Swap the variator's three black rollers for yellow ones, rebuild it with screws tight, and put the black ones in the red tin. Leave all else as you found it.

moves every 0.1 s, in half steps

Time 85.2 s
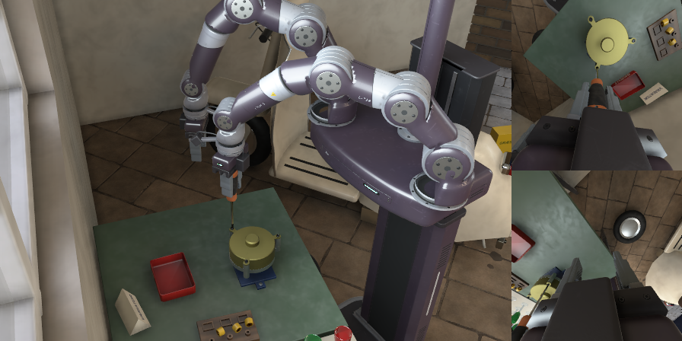C539 R460762590500600500512500599060e496644586 L487750535500600499450500414030e542654519

L503494500500556500500
L504498498500582500500
L504498498500598500500
L504498498500606503500
L504498498500606503500
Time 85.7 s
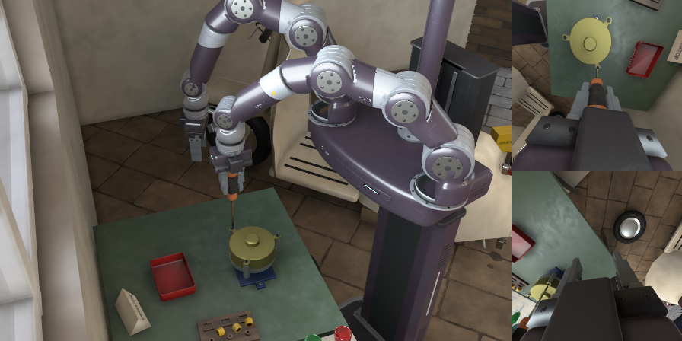C539 R460762590500600500512500599060e496644586 L487750535500600499403500475030e542654519

L503496497500606500500
L503496497500608500500
L503498497500608500500
L501498499499606501500
L501498499499606501500
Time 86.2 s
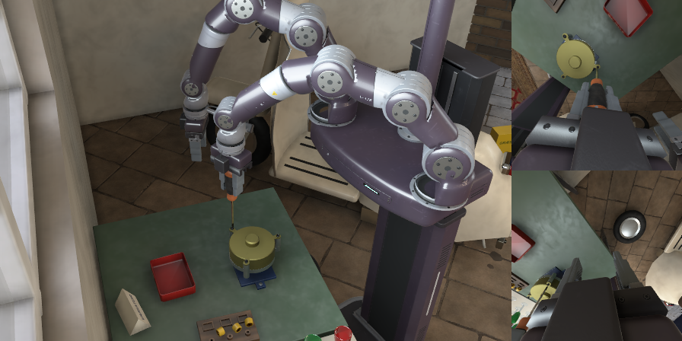C539 R460762590500600500512500599060e496644586 L487749534500600499429500570030e542654519

L504498498500608500500
L504498498500608500500
L501496499501606501500
L501496499501606501500
L501498499499600501500
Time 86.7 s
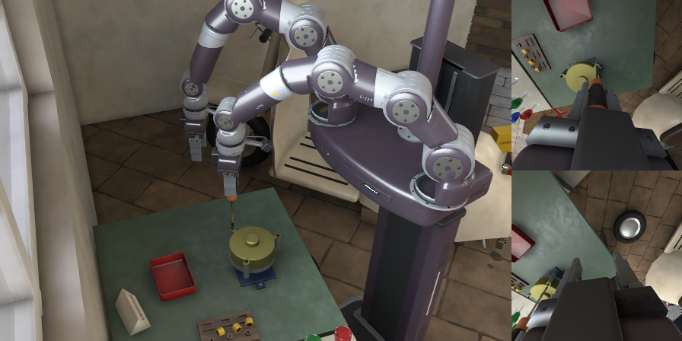C539 R460762590500600500512500599060e496644586 L487749534500600501523499597030e542654518

L501498499499562501500
hold
L503498500500502500500
hold
hold
L503500500
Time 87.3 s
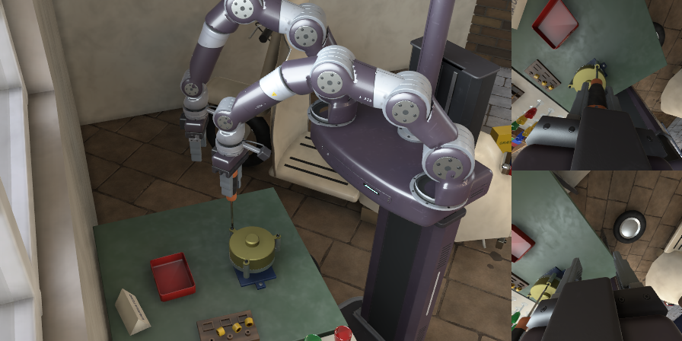C539 R460762590500600500512500599060e496644586 L487750534500600500549500587030e542654519

L501502501
L501506501
L503510500500496500500
L504506498500472500500
L504502498500442500500
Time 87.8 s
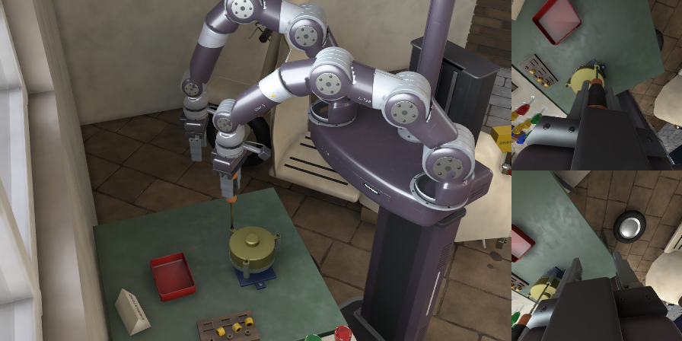C539 R460762590500600500512500599060e496644586 L486751534500600500535500594030e542655519

L504502498500416500500
L504502498500400500500
L504502498500394500500
L504502498500392500500
L506502500500392500500
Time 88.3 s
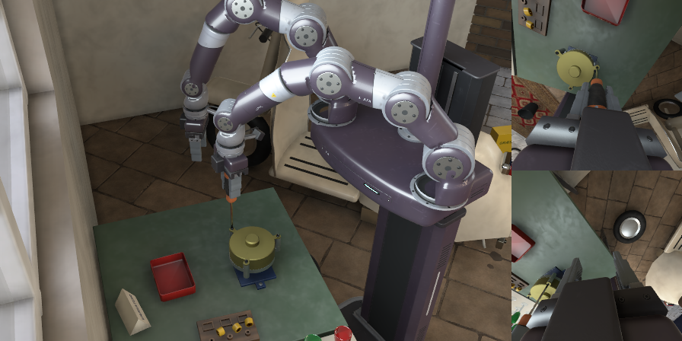C539 R460762590500600500512500599060e496644586 L487751534499600500443500582030e542655519

L506502500500392500500
L503502500501392499500
L503502500501392499500
L504502501500392500500
L506502500500392500500
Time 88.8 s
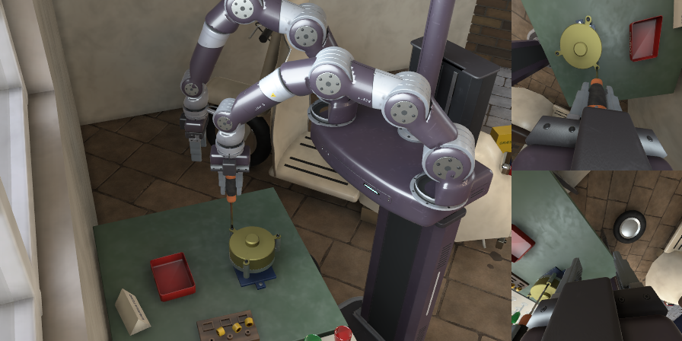C539 R460762590500600500512500599060e496644586 L487751535500600499400500494030e542655519

L506502500501392499500
L503502500501392499500
L503502500501392499500
L503502500500400500500
L506502500500438500500
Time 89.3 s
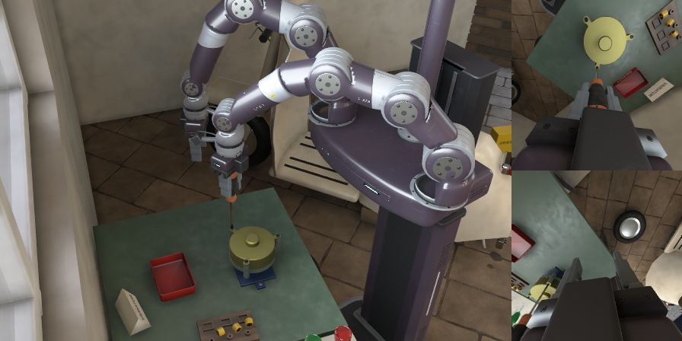C539 R460762590500600500512500599060e496644586 L486751535500600500447500415030e541655519

L506502500500478500500
hold
hold
L504494498
L504486498501508499500
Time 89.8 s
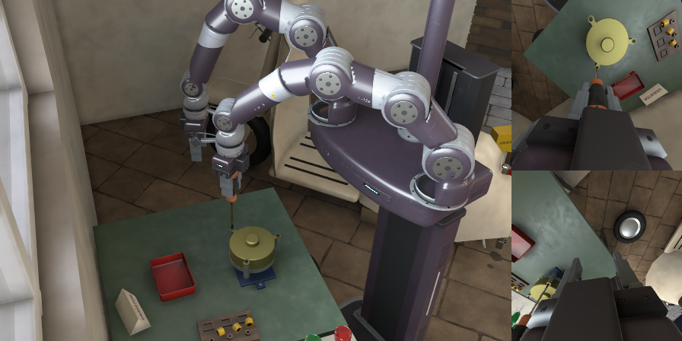C539 R460762590500600500512500599060e496644586 L487750535500600500450500413030e542655519

L503486500500546500500
L506492500499586501500
L506492500500604500500
L504490498500606500500
L506490497500606500500
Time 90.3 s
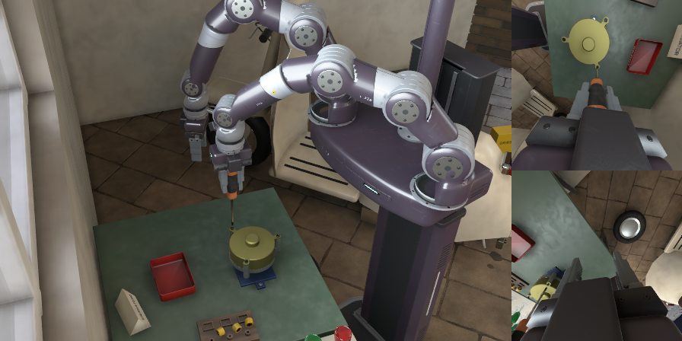C539 R460762590500600500512500599060e496644586 L487748534500600499402500480030e542654519

L511490497500608500500
L517488497501608501500
L521486495500606500500
L524486495500606500500
L530490495500608500500
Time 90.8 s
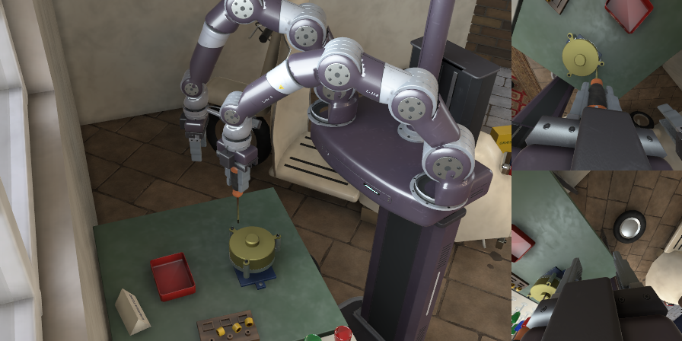C539 R460762590500600500512500599060e496644586 L492745533500600500432500574030e546649518

L535492492500608500500
L539490490500608500500
L542492490500606500500
L544496492499606501500
L546498492497608500500
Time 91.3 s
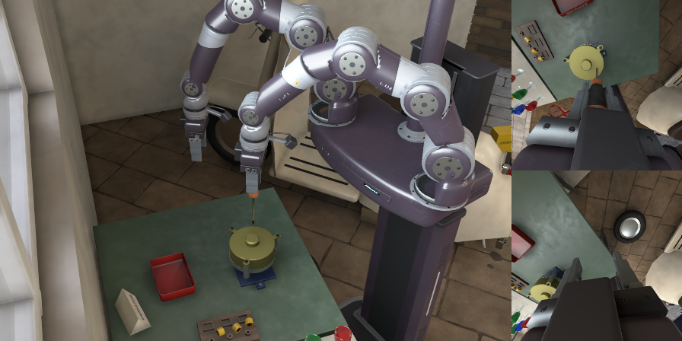C539 R460762590500600500512500599060e496644586 L502744531499600500529500596030e552642517

L546500492499608499500
L544502492500608500500
L541504492500608500500
L538506492500606500500
L534508493499606501500
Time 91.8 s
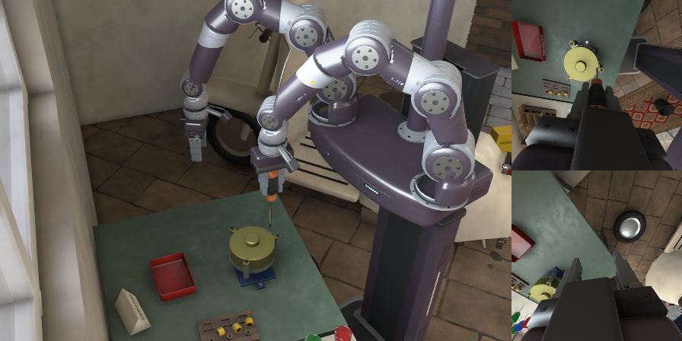C539 R460762590500600500512500599060e496644586 L513746529500600501597500525030e558638515

L527508495499608501500
L523508496500608500500
L517508497500606500500
L511508497499606501500
L507508498499608501500
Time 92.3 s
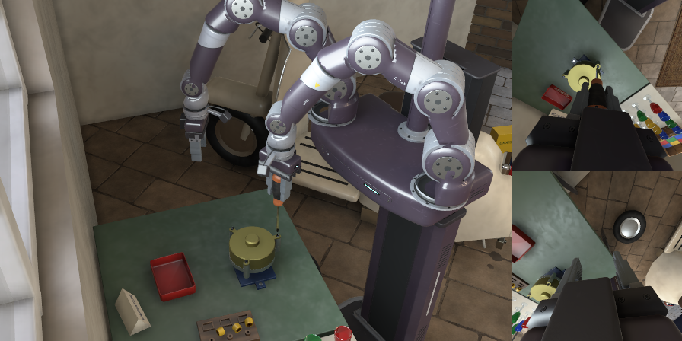C539 R460762590500600500512500599060e495644586 L517749528500600500571500429030e559638515

L506506500500608500500
L506502500500608500500
L504500498501600501500
L504500498501560501500
L503498500500520500500
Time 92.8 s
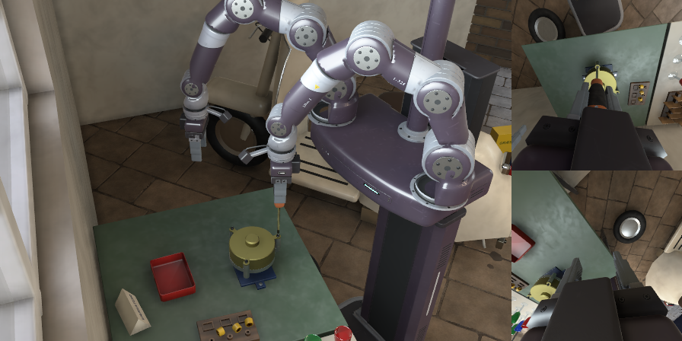C539 R460762590500600500512500599060e496644586 L518750528501600500500500400030e559639515

L503498500
hold
hold
Le494490503
hold
hold
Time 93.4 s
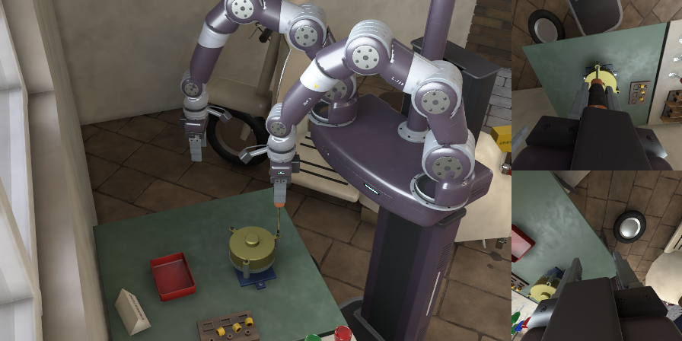C539 R460762590500600500512500599060e496644586 L518750528501600500499500400030e558638516

L501502499
L503506497
L503508497
L501510499500494503500
L501506499500470500500
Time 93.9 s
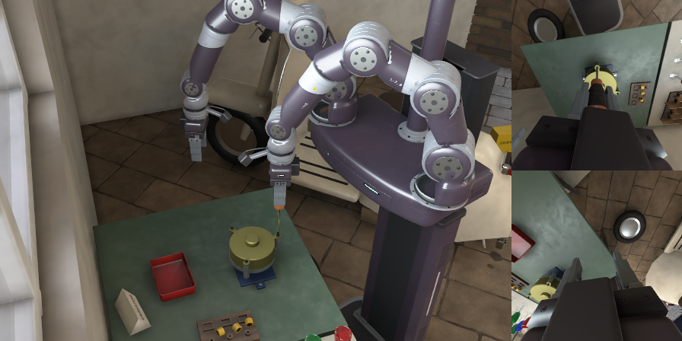C539 R460762590500600500512500599060e496644586 L517752528501600500501500400030e557639516

L501504499500444500500
L503502497500418500500
L504502498500398500500
L504502498500390500500
L504502498500388500500
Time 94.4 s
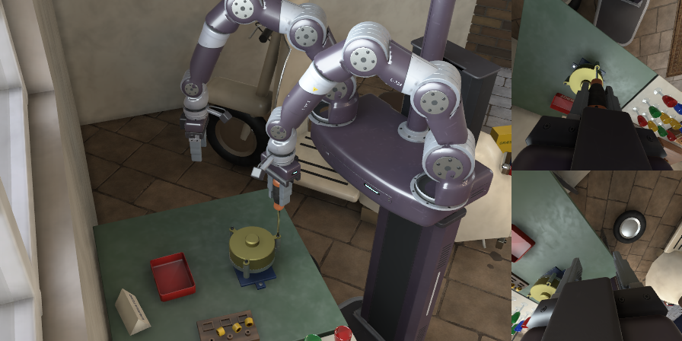C539 R460762590500600500512500599060e495644586 L517752528500600501572500431030e557639516

L503502497500388500500
L503502497499388499500
L504502498499388499500
L506502497500390500500
L506502497500390500500
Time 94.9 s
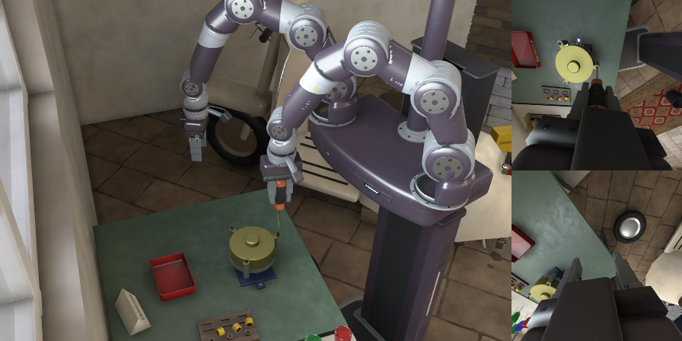C539 R460762591500600500512500599060e495644586 L518752528499600501596500530030e558639515

L504502498499388499500
L504502498499390499500
L504502498501390499500
L504502498501388499500
L506502500500388500500
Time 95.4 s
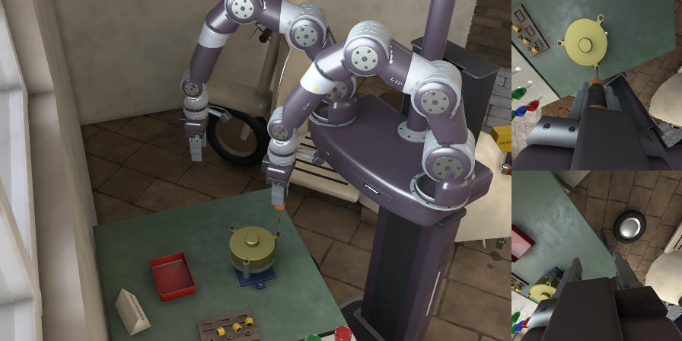C539 R460762590500600500512500599060e496644586 L518752528500600500521500598030e558639516

L504502501499390499500
L503502500501390499500
L504502498501388499500
L504502501500388500500
L504502501500390500500
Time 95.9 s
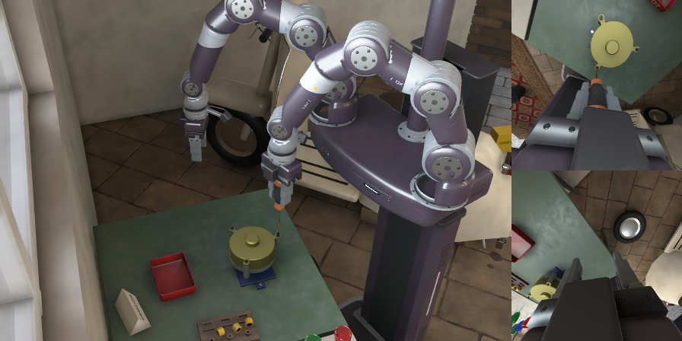C539 R460762590500600500512500599060e496644586 L518752528500600499425500566030e558639516

L503502500501388499500
L503502500501388499500
L503502500500388500500
L503502500500390500500
L503500500500390500500
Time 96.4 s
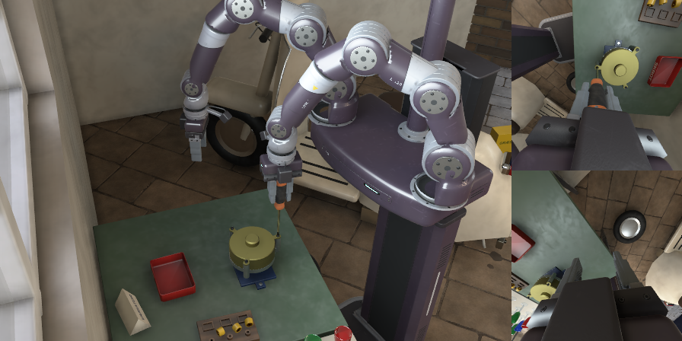C539 R460762590500600500512500599060e496644586 L518752528500600500405500468030e557639516

L503500500500388500500
L501500499500396500500
L501500499500436500500
hold
hold
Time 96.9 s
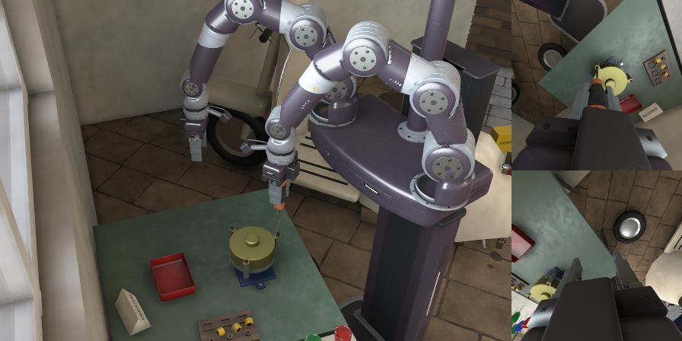C539 R460762590500600500512500599060e496644586 L517752528501600500450500414030e557639516

hold
L504494498
L504488498500504500500
L503488500500528500500
L501492501501558501500
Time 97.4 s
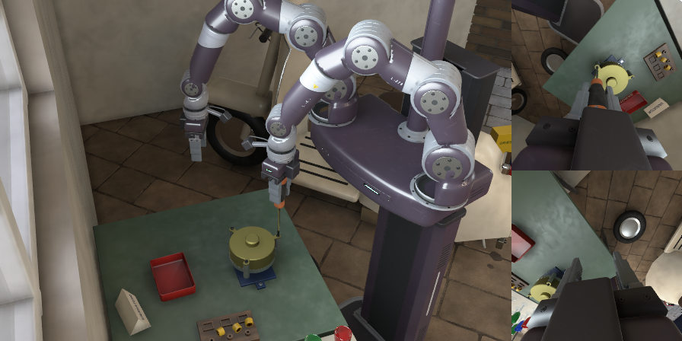C539 R460762590500600500512500599060e496644586 L518750528501600500436500423030e558638516

L503496500501586501500
L504498498500606500500
L506500500499614501500
L506498500499614501500
L504498498500616500500
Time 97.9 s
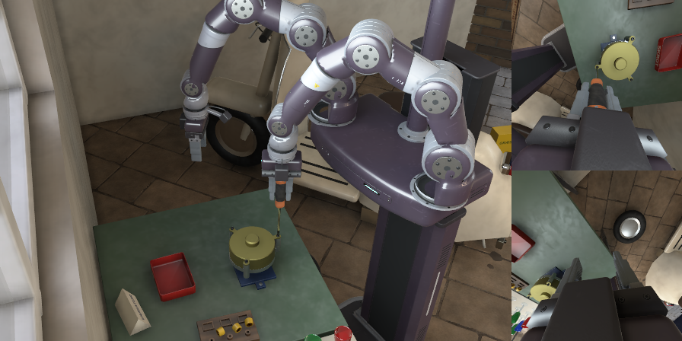C539 R460762590500600500512500599060e496644586 L518750528500600499401500514030e559638516

L504498498500616500500
L504498498500616500500
L504498498500616500500
L503498497500614500500
L503498497500616500500
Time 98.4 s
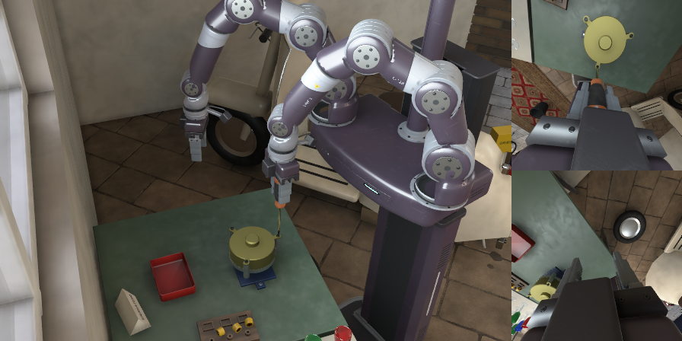C539 R460762590500600500512500599060e496644586 L518750528500600500469500595030e559638516

L501498499499616501500
L501498499500616503500
L504498498500616500500
L503498497500616500500
L501498499499616501500
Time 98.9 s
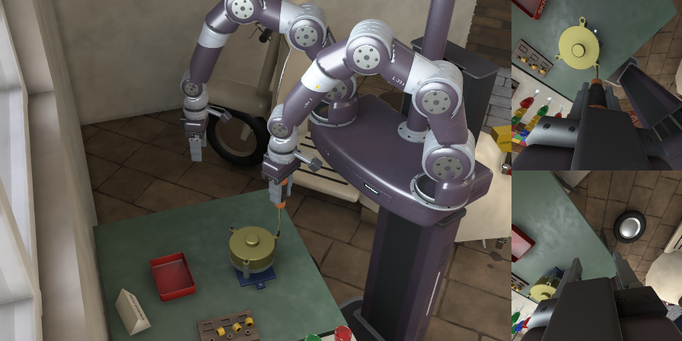C539 R460762590500600500512500599060e496644586 L518750528500600500572500569030e559638515

L501498499499616501500
L501498499500614500500
L500498500500616500500
L500498500500616503500
L501498501500608503500
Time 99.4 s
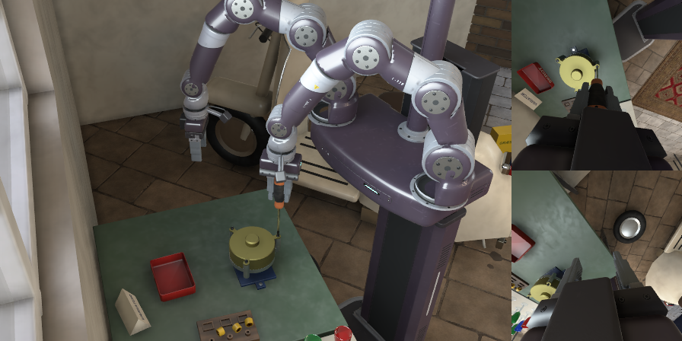C539 R460762590500600500512500599060e496644586 L517750528500600500594500467030e558638515

L503498500500566500500
L503498500500522500500
hold
hold
L503500500
L503504500
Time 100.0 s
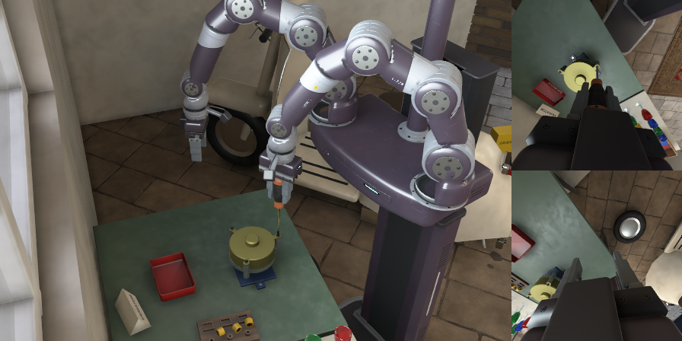C539 R460762590500600500512500599060e496644586 L517750528500600500586500449030e558638515

L503508500
L503508500500494500500
L504504498500470500500
L504502498500442500500
L504502498500414500500
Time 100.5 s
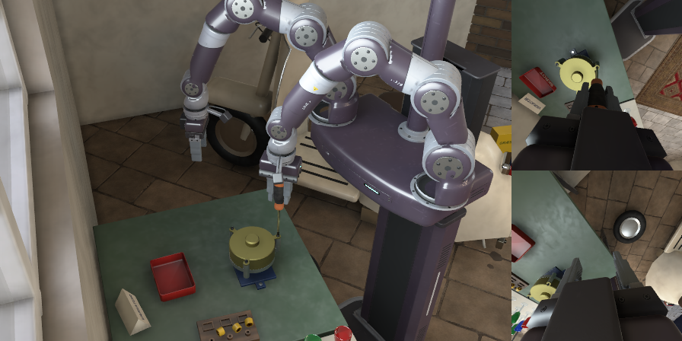C539 R460762590500600500512500599060e495644586 L517752528500600500598500479030e557639516

L504502498500394500500
L503502497500386500500
L503502497500382500500
L506502497500382500500
L506502497500382500500
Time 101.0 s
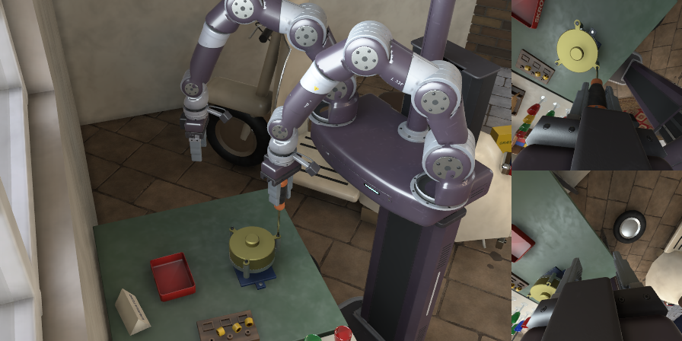C539 R460762591500600500512500599060e495644586 L518752528499600500564500577030e558639516

L504502498500384500500
L504502498500384497500
L504502498501382499500
L506502497500382500500
L506502500499382499500
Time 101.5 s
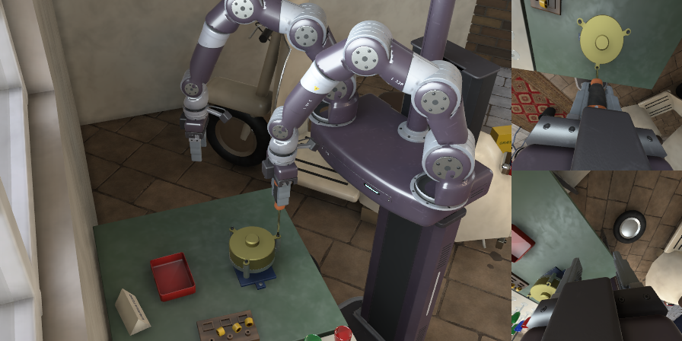C539 R460762590500600500512500599060e496644586 L518752528500600500459500591030e558639516

L506502500499382499500
L504502498501382499500
L504502498501384499500
L506502500499384499500
L506502500499382499500
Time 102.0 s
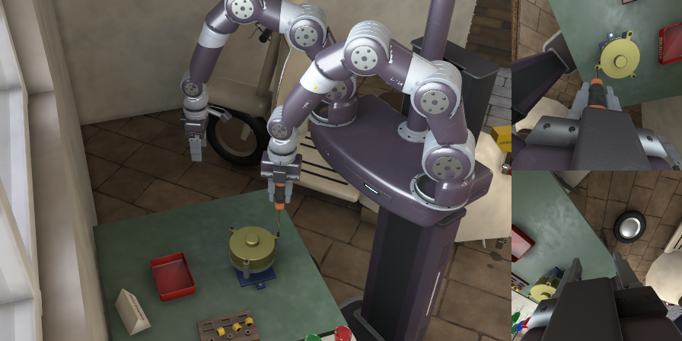C539 R460762590500600500512500599060e496644586 L518752528500600500400500504030e558639516

L504502498501382499500
L504502498501382499500
L503502500500382497500
L503502500500392497500
L506502500500432500500
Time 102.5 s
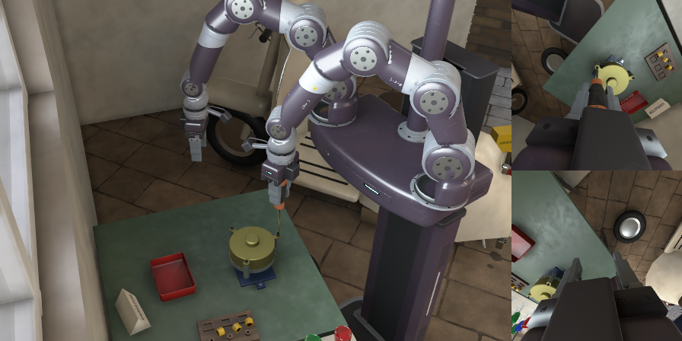C539 R460762590500600500512500599060e496644586 L518751528500600500446500416030e557639516

L506502500500476500500
hold
hold
L504494498
L506488500500504500500
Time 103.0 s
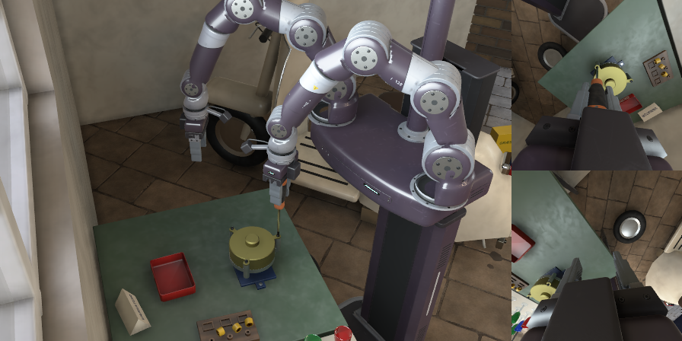C539 R460762590500600500512500599060e496644586 L518751528500600500450500414030e558639516

L506488500500528500500
L503492500500558500500
L503496500500586500500
L504500498500606500500
L504500498500614500500
